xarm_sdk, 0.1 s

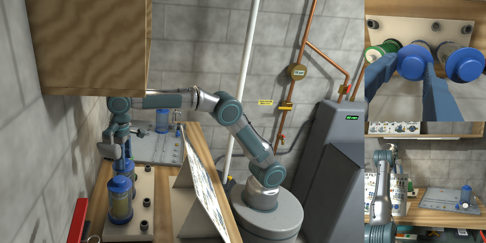R 515 417 189, 1 0 -100, -26 97 0, 53. Base. Camera 51 1014 720, 34 -84 -42, -91 -40 7
arm.set_servo_cartesian([515.1, 416.8, 188.9, -179.8, 0.4, -164.8])
arm.set_gripper_position(502)
base.move(0.0, 0.0, 0.0)

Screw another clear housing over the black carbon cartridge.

arm.set_servo_cartesian([505.3, 413.5, 189.9, -179.7, 0.5, -142.5])
base.move(-0.1, -0.1, 0.0)
